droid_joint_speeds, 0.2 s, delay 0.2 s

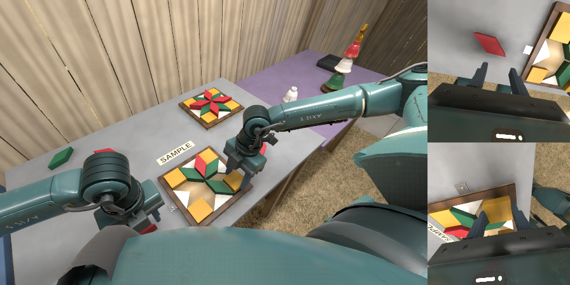R joints 77 66 -104 122 -100 64 -47, 339 -229 49, -4 19 -98, -97 -23 0, 53. L joints 66 25 -85 123 -112 97 109, 303 42 95, 1 0 -100, 23 -97 0, 47. Torso joints 437. Base. Head -26 48. Camera 100 -35 543, 60 -30 -74, -44 -90 0

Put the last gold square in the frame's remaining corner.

[-0.05, -0.04, -0.01, -0.04, -0.05, -0.04, 0.01, 0.61, 0.00, 0.00, 0.00, 0.00, 0.00, 0.00, 0.00, 0.57, 0.000, 0.000, 0.000, 0.00, 0.00, 0.00]
